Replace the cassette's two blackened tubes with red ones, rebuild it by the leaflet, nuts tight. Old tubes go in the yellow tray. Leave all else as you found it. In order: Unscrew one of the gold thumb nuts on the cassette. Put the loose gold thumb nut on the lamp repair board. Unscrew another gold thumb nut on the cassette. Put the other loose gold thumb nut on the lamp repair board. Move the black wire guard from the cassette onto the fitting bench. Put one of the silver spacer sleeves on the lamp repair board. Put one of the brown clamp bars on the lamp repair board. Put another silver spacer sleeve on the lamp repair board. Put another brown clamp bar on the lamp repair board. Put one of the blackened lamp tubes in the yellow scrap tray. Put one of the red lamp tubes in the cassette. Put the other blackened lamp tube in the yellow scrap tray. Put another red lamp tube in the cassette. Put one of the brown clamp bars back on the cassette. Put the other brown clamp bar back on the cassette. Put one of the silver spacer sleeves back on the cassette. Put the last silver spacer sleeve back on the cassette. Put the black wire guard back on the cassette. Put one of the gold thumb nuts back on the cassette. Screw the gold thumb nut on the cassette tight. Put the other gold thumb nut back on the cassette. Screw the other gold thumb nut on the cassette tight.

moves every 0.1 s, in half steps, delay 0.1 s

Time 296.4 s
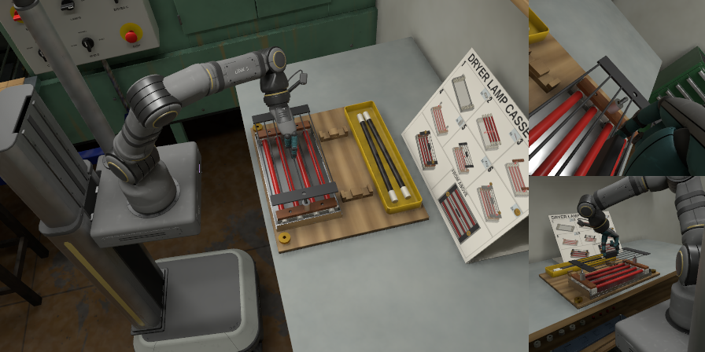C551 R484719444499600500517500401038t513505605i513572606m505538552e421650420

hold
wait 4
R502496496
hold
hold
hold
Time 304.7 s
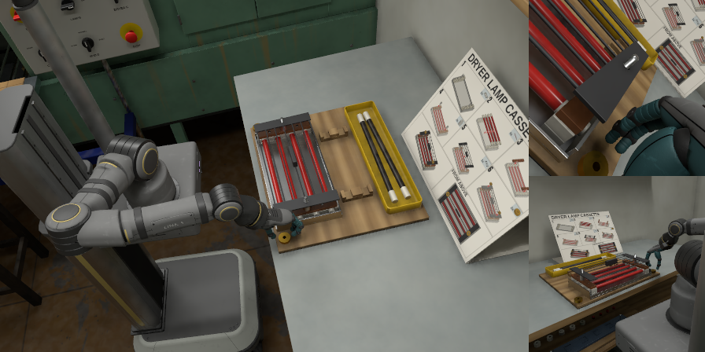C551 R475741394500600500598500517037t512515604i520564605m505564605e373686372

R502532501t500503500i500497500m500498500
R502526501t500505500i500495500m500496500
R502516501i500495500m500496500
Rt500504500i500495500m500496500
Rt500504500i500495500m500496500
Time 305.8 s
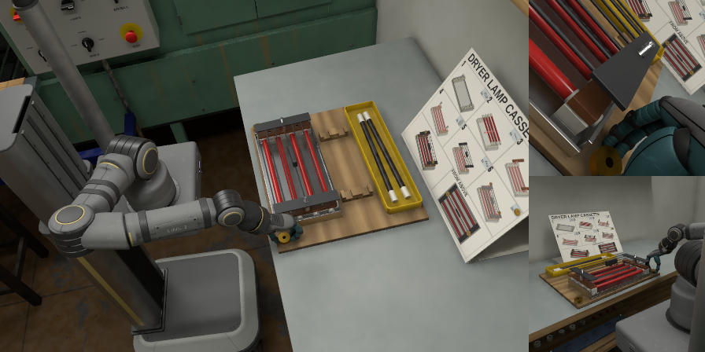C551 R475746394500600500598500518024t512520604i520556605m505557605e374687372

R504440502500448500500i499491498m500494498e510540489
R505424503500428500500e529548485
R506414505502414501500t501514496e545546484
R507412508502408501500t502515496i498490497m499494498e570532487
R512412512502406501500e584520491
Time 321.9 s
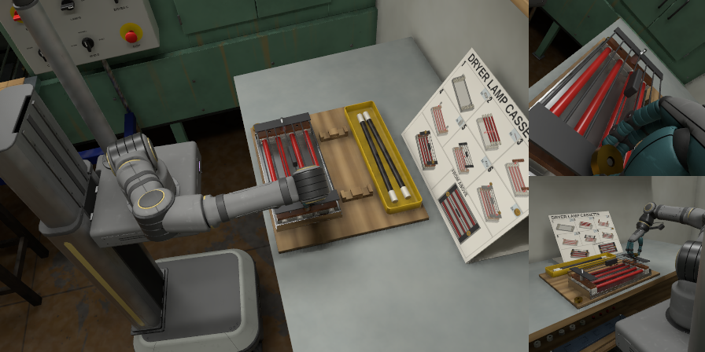C551 R490727409500600500504500600024t512520605i520556606m505557606e415687377

R500498500501656498500t502515496i499494498m500492496e379394513
R500498500501656498500i499492498m500491496
R500496500502652496500
R500496500504644497500t500514496e465322654
R499496502503638499500m499491497
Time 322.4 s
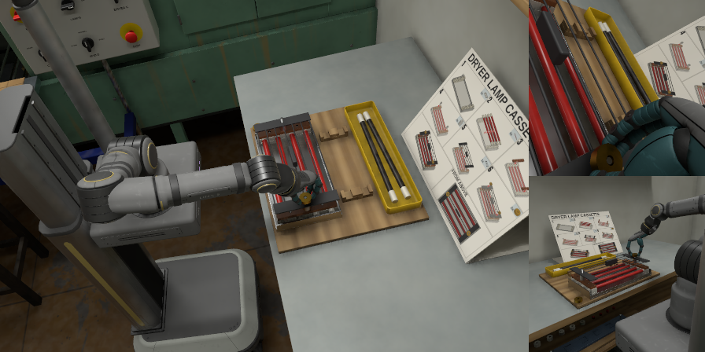C551 R490727409499600498587502550022t514522604i521556605m506557605e394666381

R499500502501634498500
R498498499500632500500e541404723
R498496499499634497500
R499494497497636496500
R499494497495642496500
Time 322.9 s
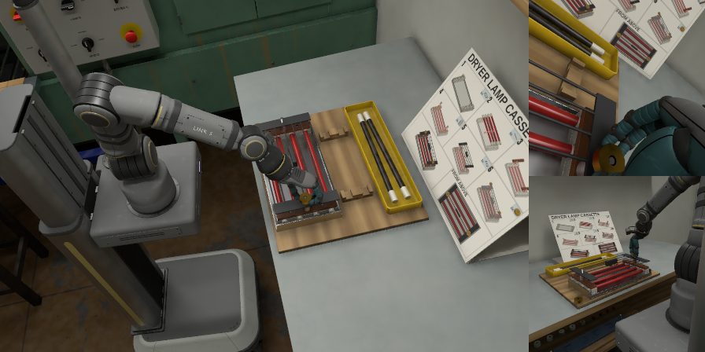C551 R490728410497600501593503464021t512523604i521556605m505558606e398641419

R502496496495648496500e582530472
R502498496495652497500
R501500498496654498500
R499500497496656500500
R498500499496654503500e615576486
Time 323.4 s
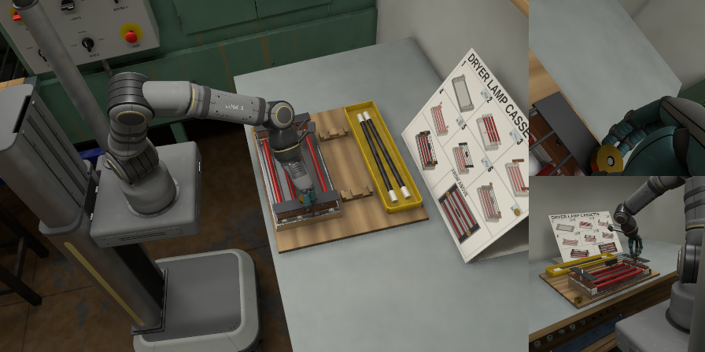C551 R491727410500600502522502402021t513522604i521556605m505557605e413646417

R498500499496638503500
R497500501498614504500t502513496i498494498m500492497
R497500501499580502500t501506499i499497499m500496499
R497498501499546502500t500499500i501500500m500501500
R498498499500522500500i501501500
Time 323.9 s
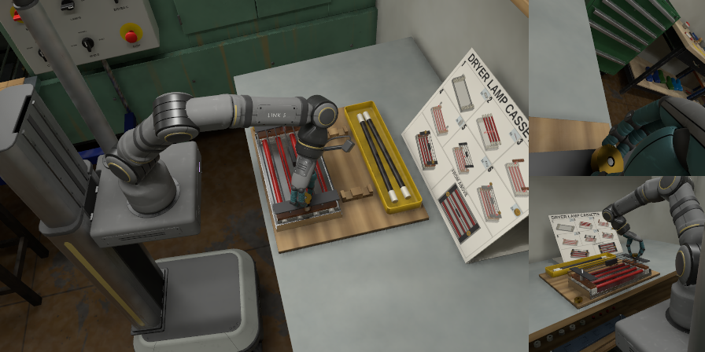C551 R491727409500600500439500421022t513522604i520556605m505556605e431659416

Rt500499500i500502500m500502500
Rt500498500i499502500m500502500
R500500500t500497500i500504500m500504500
Rt500495500i500505500m500505500
Rt500497500
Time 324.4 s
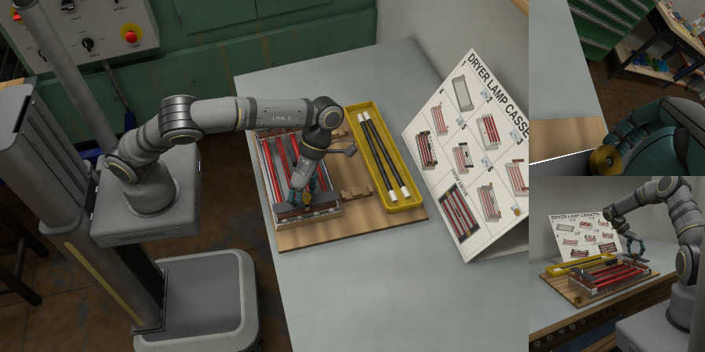C551 R490727409500600500431500427029t513518604i521559605m505560606e432660416

Ri499502500
R500500500500484500500
R500500500500460500500
R500498500500426500500e459464498
R500498500500396500500
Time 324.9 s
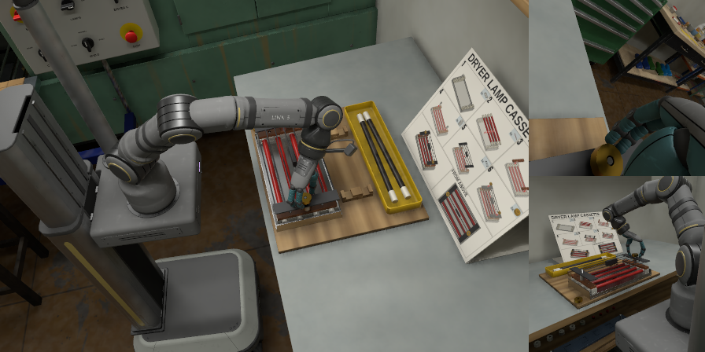C551 R490727410500600500436500423035t513515604i520563605m505564606e431659416

R499496497500376500500
R498496499498366499500e403434509
R498494499498362499500
R497496501498362499500
R497496501500362500500
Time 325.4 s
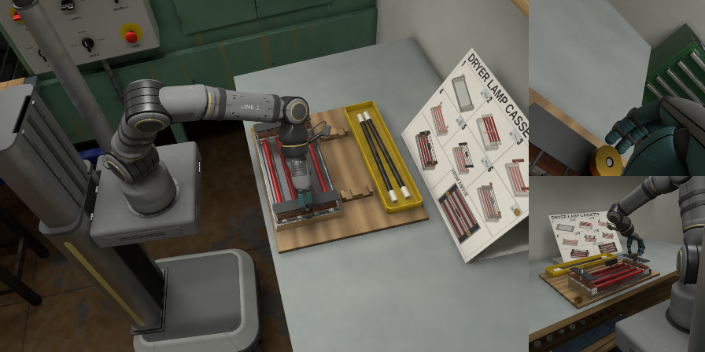C551 R490727409500600500518500402035t513515604i520563605m505564606e412645418

R497496501500362500500
R497496501502364501500e426474531
R501498498500366500500
R504500497501370498500e453514412
R507498494500370496500
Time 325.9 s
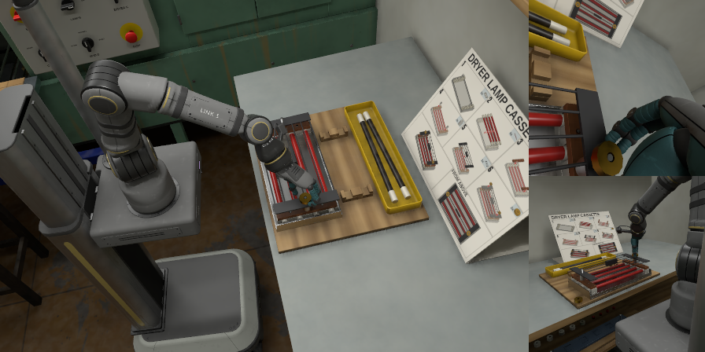C551 R489727410497600500590503456035t513515604i520563605m505564606e398641420

R507494494503370495500
R505490494503366493500m501499499
R503492493504364495500
R503498495504362497500
R502504496503360499500
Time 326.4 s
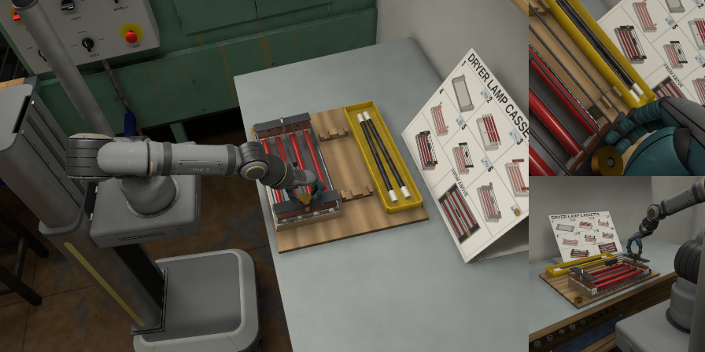C551 R490726410500600499591501542035t513515604i520563605m506563605e393666381

R503506499502360501500
R501506498502360501500
R502504501502360501500e619582510
R499502502502368501500t500505500i500495500m499496500
R501502503501384503500
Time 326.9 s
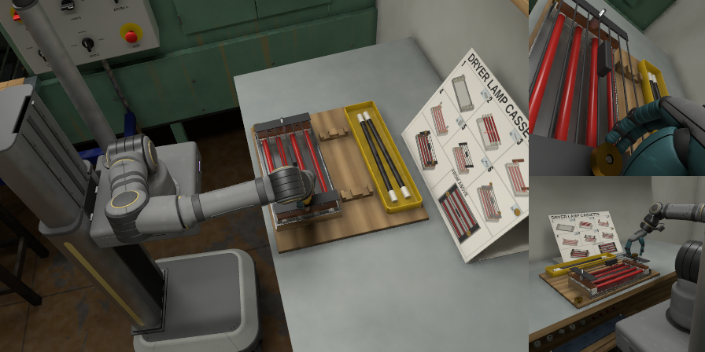C551 R490727409501600499530501595035t513515604i520563605m506563605e408684375

R499500502501424503500t500505500i500495500m500496500
R499500502501480503500t500504500i500495500m500496500
R500500500499540502500t500504500i500495500m500496500
R500498500499592502500t499499500i500500499m500498501e417478465
R500498500499626502500t500505499i500498499m500499500
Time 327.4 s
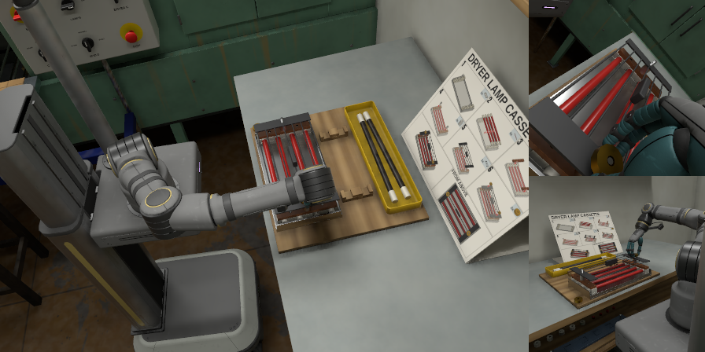C551 R490727409500600500487500599024t513520605i520557606m505558605e419688379

R500498500500644500500t501511497i499495498m500496498
R500498500501652498500t501515496i499492498m500493497
R500498500501656498500e392370542
R500496500502654496500i499492498
R500496500504648497500m499493497
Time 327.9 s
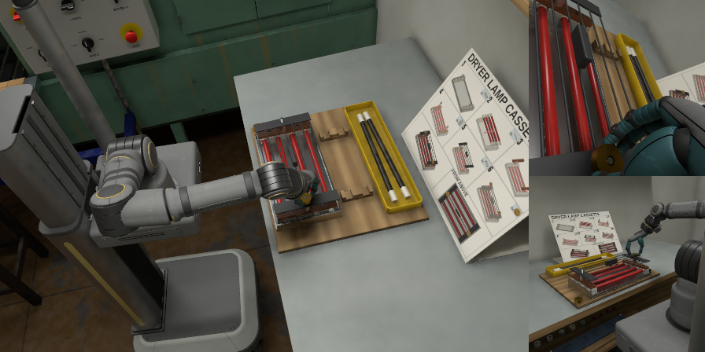C551 R490727409499600498570502571022t513522604i521556605m506558605e397674376

R500496500502640496500e491326688
R500498500501634498500
R498498499500632500500
R498496499500632500500
R499494497499634497500
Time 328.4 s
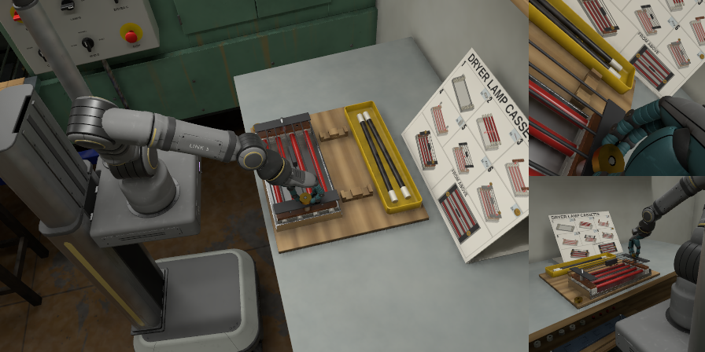C551 R490728410498600500599502485021t512523604i521556605m505558605e396644409

R500494496497638496500
R500496496495646496500e573524481
R502498496495652497500
R502498496494656499500
R499500497496656500500
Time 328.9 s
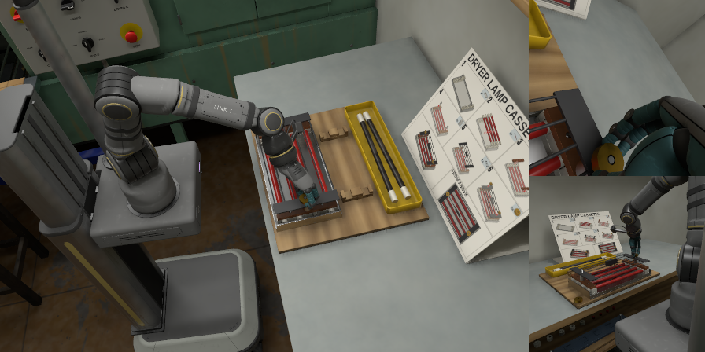C551 R490727410499600502547502412022t513523604i521556605m505558605e407643419

R498500499495654502500e616574484
R498500499496644503500
R497500501496622503500t502514496i498493498m500494498
R497498501498590504500t501508498i499496499m500497499
R497498501499556502500t500501500i500499500m500499500
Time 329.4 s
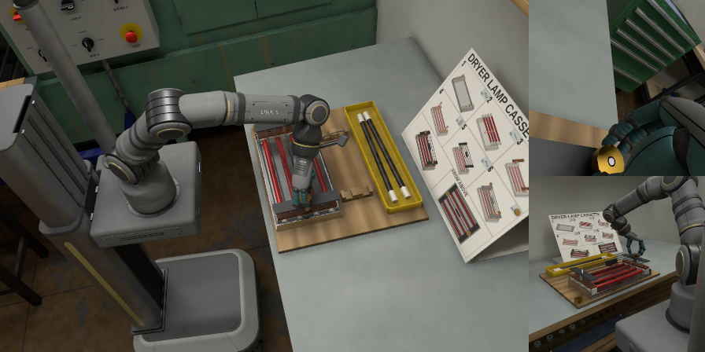C551 R491728409501600500446501416022t512522604i520555605m505557605e430658416

Rt500499500i500501500m500501500
Rt500499500i500501500m500502500
R498498499500504500500t500498500i500502500m500502500
Rt500498500i500502500m500503500
Rt500496500i500504500
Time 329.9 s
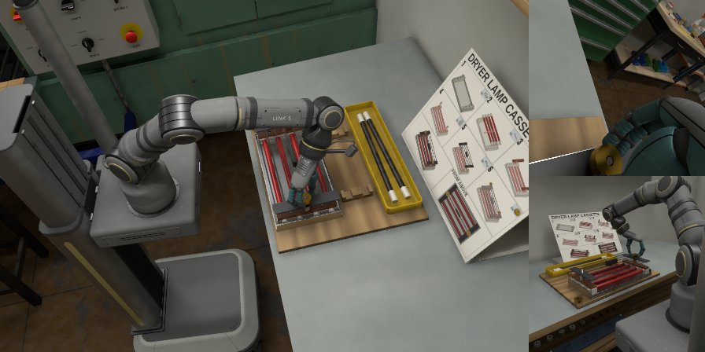C551 R490727410500600500431500427027t512519604i521558605m505560605e432660416

Rt500497500
R500500500i500503500m500501500
R500500500500488500500i499502500m500501500
R500500500500468500500m500501500e484486497
R500500500500438500500
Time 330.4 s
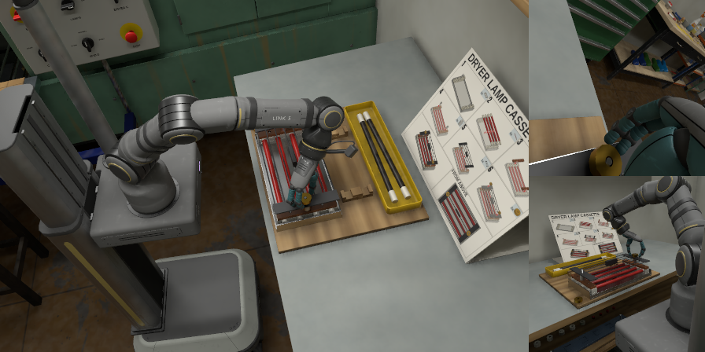C551 R490727409500600500433500426034t512516604i520563605m505562605e432659416

R500500500500406500500
R500498500500382500500e421438503
R500496500500368500500
R498496499500362500500
R498496499500360500500
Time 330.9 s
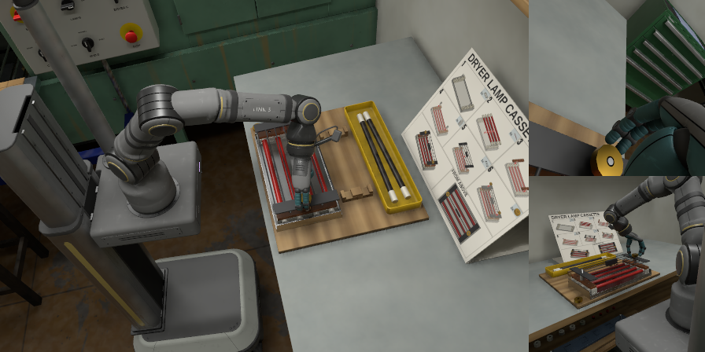C551 R490727409500600500485500401034t512516604i520563605m505563605e422651416

R497496501500360500500e391446535
R497496501500360500500
R497496501500362500500
R498498499501366498500e438484510
R501498498501370498500
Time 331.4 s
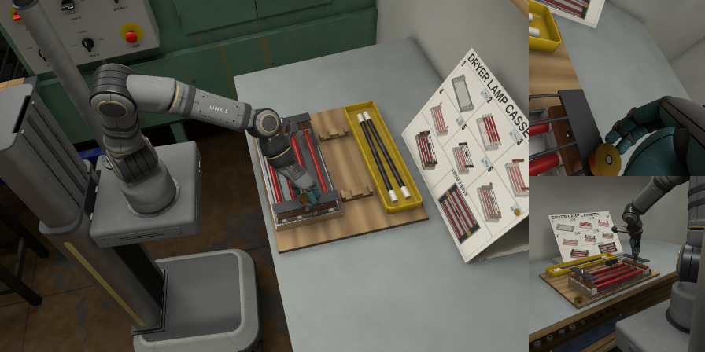C551 R490727410498600501571502430034t512516604i520563605m505563605e402641422

R504498495502372496500
R507494494503370495500e454586288
R507492494503368495500e461638260
R505492494503364495500e482676281
R503498493502362496500
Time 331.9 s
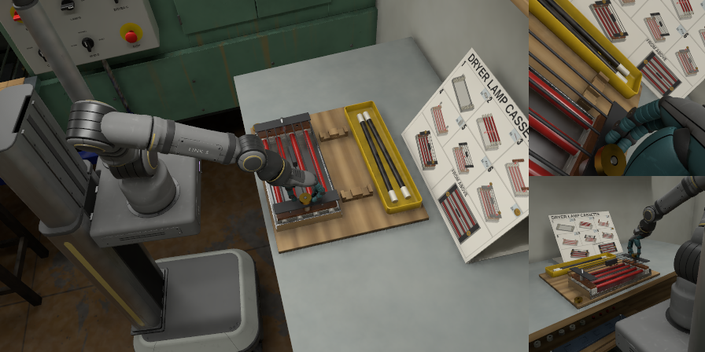C551 R490727410498600499599502510034t512516604i520563605m505563605e393649398

R503504495503360499500
R501506498503360499500
R500506500502360501500
R499504502502360501500
R501504503502364501500t501504500i500497500m500497500e625562526
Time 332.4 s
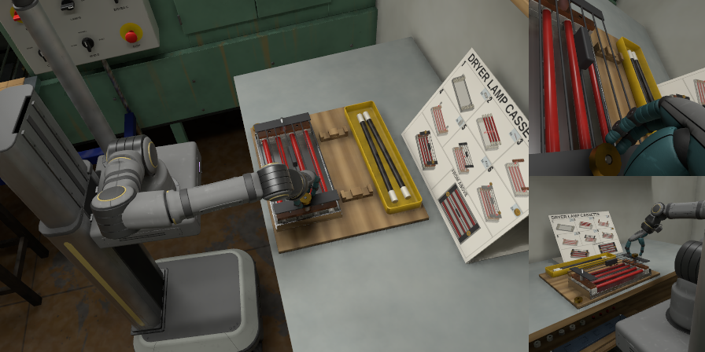C551 R490727409501600499544501590034t512516604i520563605m505563605e406683375

R501502503502378501500t501505500i500495500m500495500
R501502503501408503500t500505500
R499500502499462502500t500504500i500495500m500495500
R499498502499520502500t500504500i500495500m500495500
R500498500497578501500t500499500i500495500m500501500e430482469
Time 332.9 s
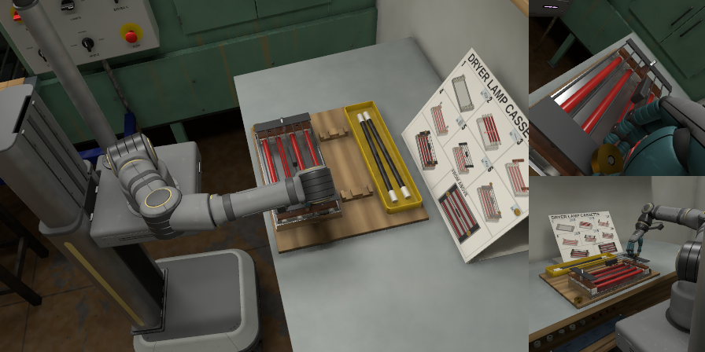C551 R490728409500600501481499598025t513521605i520558605m505558605e420689380

R500498500499618502500t500505499i500499499m500499499
R501498498500642500500t501511497i499497499m500495498
R500498500501652498500t502516496i498494498m500492497
R500498500501654498500t502514496e386380530
R500498500501654498500t501514496i499492498m499491497
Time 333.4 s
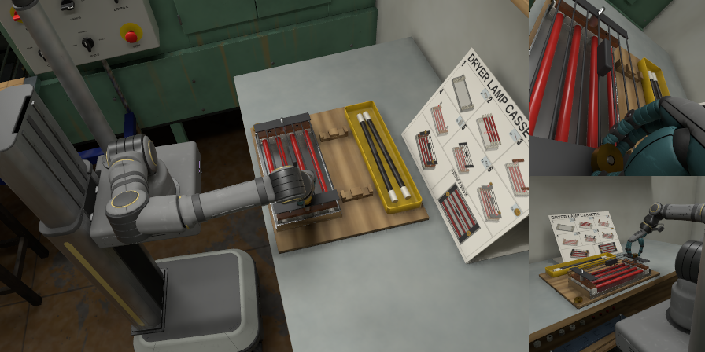C551 R490728409499600499549501587022t513523604i520557605m506558605e403681375

R500496500504648497500
R500496500504642497500e482324675
R500498500501636498500
R500500500500634500500
R500496500498632499500e543426699
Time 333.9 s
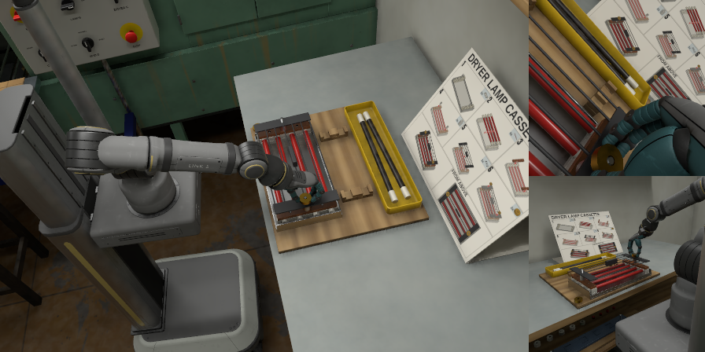C551 R490728410499600500600501508021t513523604i521556605m505558605e393650398

R499494497499634497500
R499494497497636496500
R500496496495642496500
R502498496495650497500
R502498496495654497500e611552462
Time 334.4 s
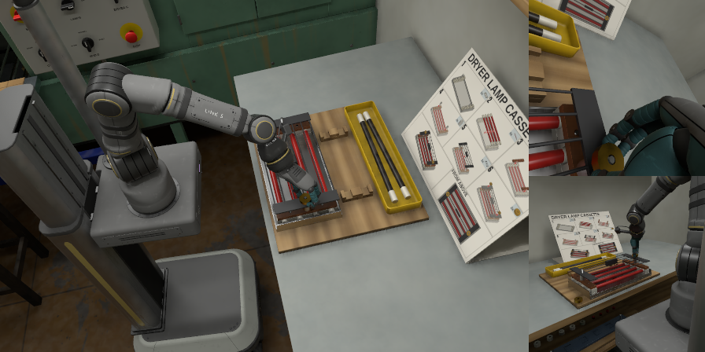C551 R490728410498600502569503427021t514523604i521557605m505558605e403642422

R501500498496656500500
R499500497496654500500
R498500499496648503500
R498500499496628503500e588568493
R497500501498602504500t500510498i499496499m500495499
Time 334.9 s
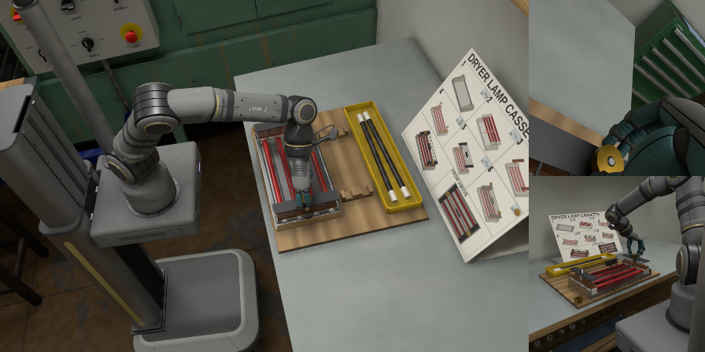C551 R491728409501600501473501404021t513522604i520556605m505557605e424653416

R497498501499566502500t500503500i500499500m500499500
R497498501499536502500t500499500i500501500m500501500
R497498501500516500500t500499500i500501500m500501500
Rt500498500i500502500m500502500
R500500500t500498500i500502500m500502500
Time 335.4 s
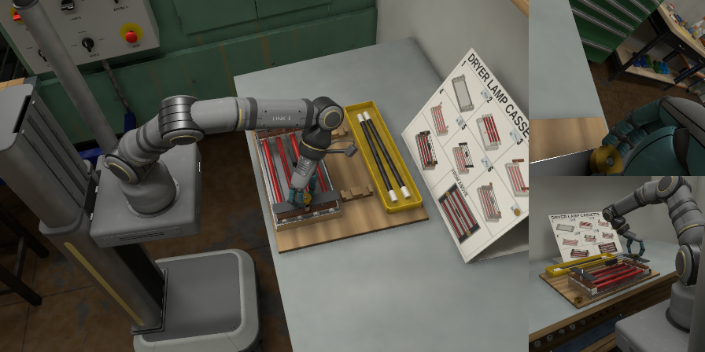C551 R490728409500600500432500427025t513520605i521557605m505558605e432660416

Rt500496500i500505500m500504500
Ri499505500
hold
R500500500500494500500m501501500
R500500500500474500500
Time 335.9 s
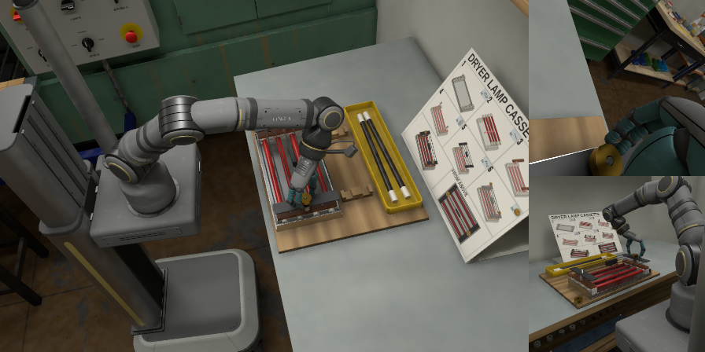C551 R490728410500600500431500427034t513516605i520563605m505562605e432660416

R501500498500448500500
R499498497500414500500
R499498497500388500500e428442502
R498496499500370500500
R498496499500364500500
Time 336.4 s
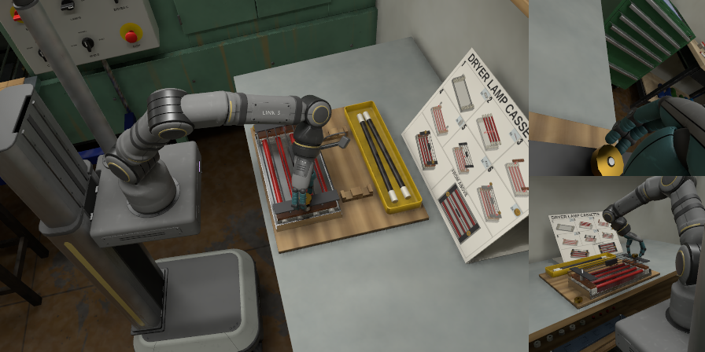C551 R490728409500600500462500407035t513516605i520563605m506563605e426654416

R499494502500362500500
R499494502500362500500e392446531
R499496502500360500500
R497496501500362500500
R497498501500366500500
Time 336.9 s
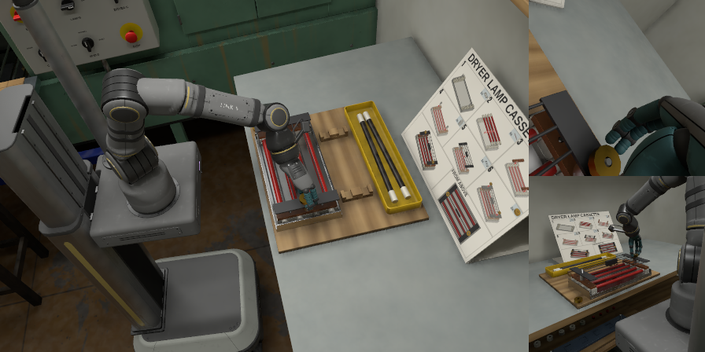C551 R490727410500600501551501414035t513516605i520563605m506563605e406643420

R501498498501372498500e448496473
R504500495500374496500
R507496494503374495500
R507492494503370495500e455616267
R504492495503366495500
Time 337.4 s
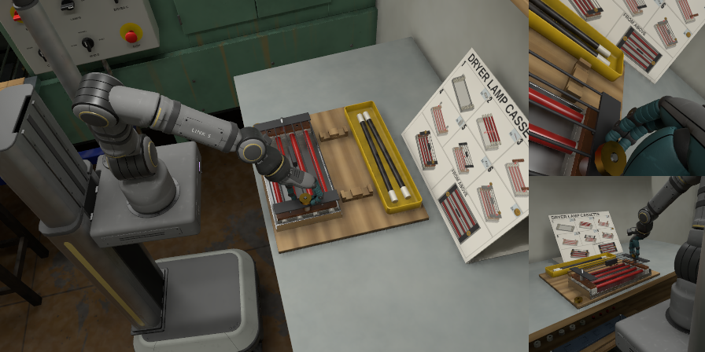C551 R490728410497600499599502485035t513516605i520563605m506563605e396643412

R503496493503362495500
R503502495504360497500
R502504496503360499500
R501506498502360501500
R500504500502360501500
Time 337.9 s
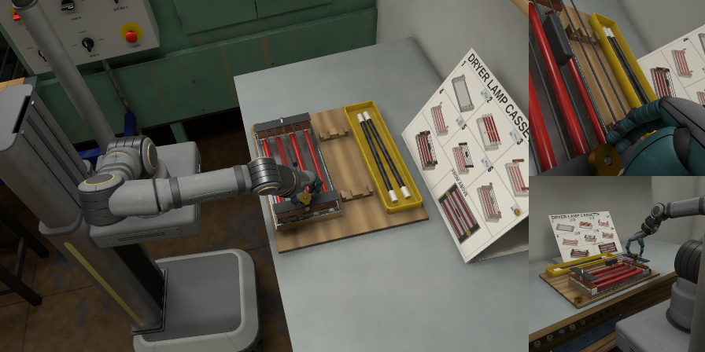C551 R490727409500600499565500576035t513516605i520563605m506563605e400679375

R501504503502360501500t500502500i500499500m500498500
R501502503501372503500t500506500i500495500m500495500e618548536
R501500503501392503500m500495500
R499500502499440502500t499505500i500495500m500494500
R499498502499496502500t499505500i500494500m500500499
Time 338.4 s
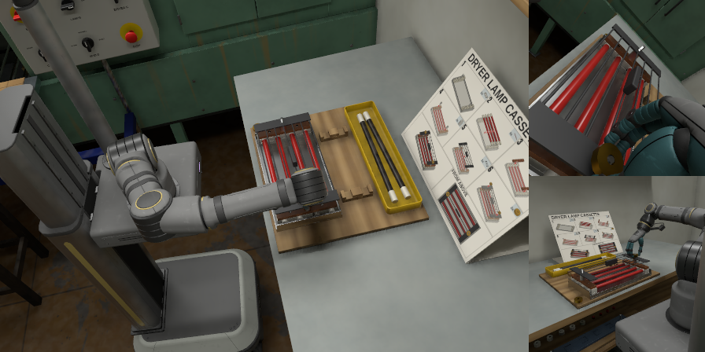C551 R490728409501600500486500599026t513521605i520559606m506559606e420689380

R500500500499558502500t499500500i500494500e449490476
R500498500499604502500t500504499i500498499m500497499
R500498500500634500500t501510497i499497498m500494499
R500498500500648500500t502515496i499494498m499492498e371426483
R500498500501654498500t502515495i499493498m499491497
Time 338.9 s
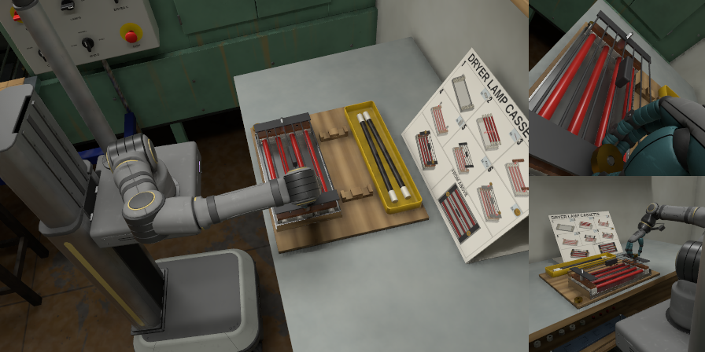C551 R490728409500600499532501595023t513522604i520557605m506558605e405682375

R500498500501656498500i499492498
R500496500502652496500t501514496
R500496500502644496500e468322657
R500498500502638496500
R500500500501632498500
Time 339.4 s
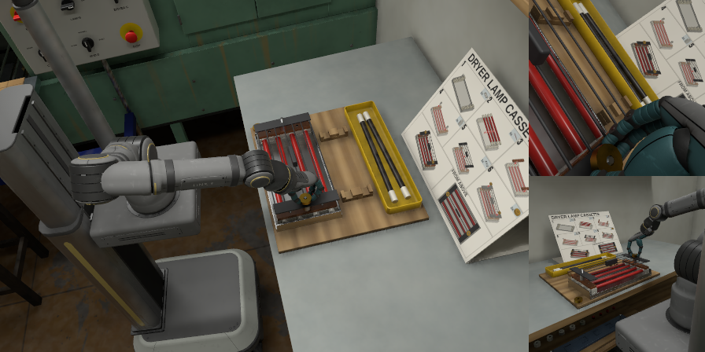C551 R490728409499600499597501523022t514523604i521556605m505557605e393652395

R500498500500632500500
R498494499500632500500e542454655
R499492497499634497500
R499494497497640496500
R502498496495646497500
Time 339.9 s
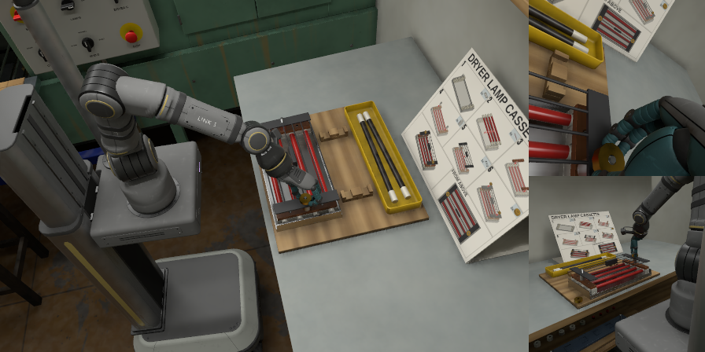C551 R490728410498600502585503447021t513524604i521557605m505558605e400641422

R502498496494652499500
R501500498496654500500e616560464
R499500497496654500500
R498500499496654503500
R498500499496638503500
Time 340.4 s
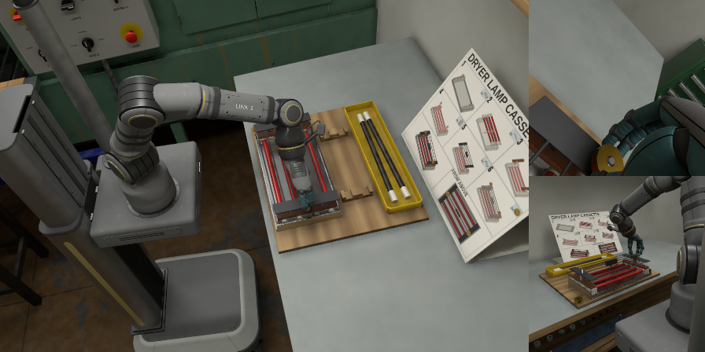C551 R491728410501600502501502400022t513522604i521556605m505557605e418649417

R498500499498616504500t501514496i498495499m500493498e576564494
R498500499499580502500t500506498i499498499m500497499
R498498499499548502500t500499500i501500500m500501500
Rt500499500i501501500
Rt500499500i500502500m500502500
